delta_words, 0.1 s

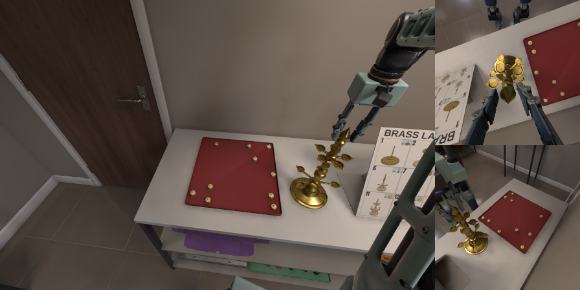R 402 382 438, 0 100 0, -98 0 19, 43. Camera 727, 0 70 71, 100 0 0

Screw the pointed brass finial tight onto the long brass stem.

R ccw 26
